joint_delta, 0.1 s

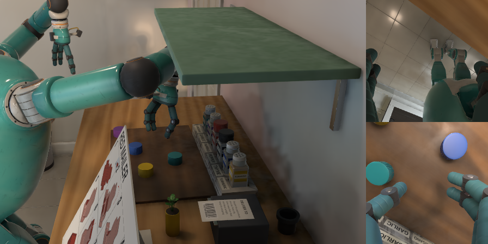R joints 127 90 -96 111 -63 95 125, 412 -314 85, -25 -1 -97, -15 99 3, 55, tips 0 -37 145, 12 36 147, -12 35 146. L joints 107 74 -34 130 -55 114 1, 324 195 194, 0 1 -100, 0 -100 -1, 126, tips 0 75 145, 12 -74 147, -12 -74 147. Torso joints 403. Base. Camera -240 -1290 617, 56 73 -40, 79 -61 0

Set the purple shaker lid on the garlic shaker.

R499500500498500500498501t500500500i500501500m500500500 L500498499499499501500500 B483507500
